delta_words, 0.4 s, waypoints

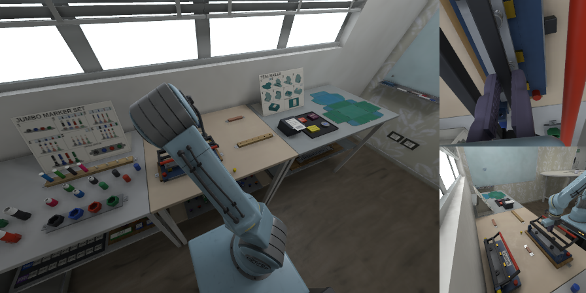R -160 539 497, 1 100 1, 39 1 -92, 13. Head -23 46. Camera 669, 0 72 70, 100 0 0

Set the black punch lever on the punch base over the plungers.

R down 7 away 1 tipaway 0 close 5 E500500
